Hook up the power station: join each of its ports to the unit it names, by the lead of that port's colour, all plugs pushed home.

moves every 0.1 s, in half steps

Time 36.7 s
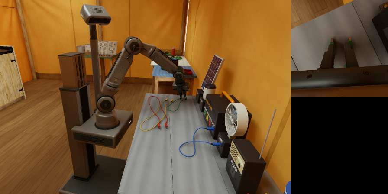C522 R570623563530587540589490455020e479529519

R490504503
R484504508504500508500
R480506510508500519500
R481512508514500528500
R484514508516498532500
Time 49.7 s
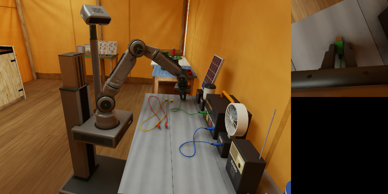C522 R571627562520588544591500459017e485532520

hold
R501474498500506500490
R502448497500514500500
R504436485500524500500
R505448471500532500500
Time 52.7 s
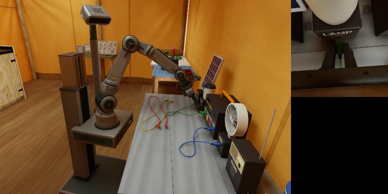C522 R585619519556583495490501401016e476529527

R511500499
R518502496501500498500
R525502497501502496500
R531502496499502494500
R532502497499500494500
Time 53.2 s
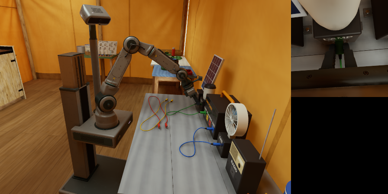C522 R587619519555583495489501401016e478530527

R530502497
hold
R517502498499500494500
R506502499500500497500e496500509
R503502500e497500510
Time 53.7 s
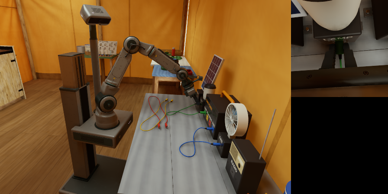C522 R587619519555584496490501401016e478530527

Re501500506
hold
hold
R503500500500502500510
R500500500500502500509
hold
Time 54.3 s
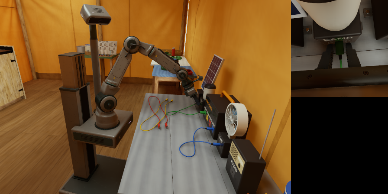C522 R587619519555584495489501401025e478530528

R497496500
R486478502
R469456504500498500500
R454442510500490500500
R449444517500480500500
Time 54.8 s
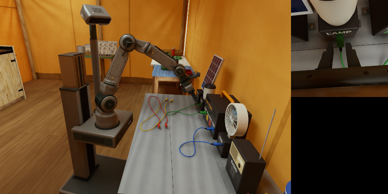C522 R582611520555583497492501400025e470526526

R451462525499470502500
R458482528499466502500
R466498532499462502500
R470502530500462503500
R470500530500462503500
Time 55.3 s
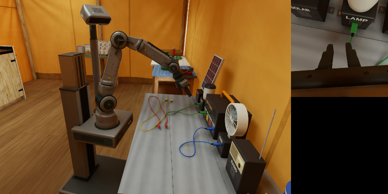C522 R571607527553584512522501402025e460522518

R468502528500462503500
R467502530499460502500
R468502528499462502500
R468502528499462502500
R465504529499462502500
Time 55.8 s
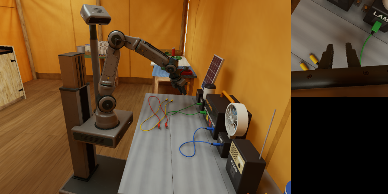C522 R564607534546585527550500414025e457521515

R465502529499460502500
R467502527498462503500
R467506527498462503500
R465512529499462502500
R464526528499462502500
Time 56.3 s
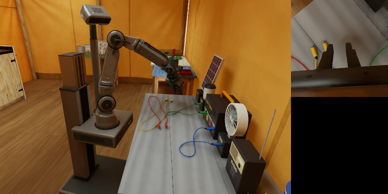C522 R555608541533586539577500436025e457521514

R464538528499462502500
R467546523500470500500
R475546516500480500500
R484532508500490500500
R495512504500496500500
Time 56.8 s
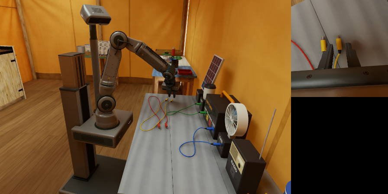C522 R547619547521586546591500458025e461522515

hold
hold
R480508513497498500500
R463518525496496502500
R457526530495496504500
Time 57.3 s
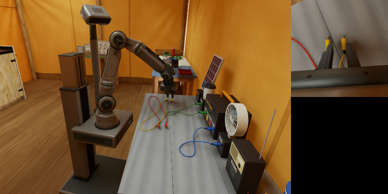C522 R543620550520587545592500460025e459521515

R466530524495498504500
R479532517
R492528507
R499518502
R500506500
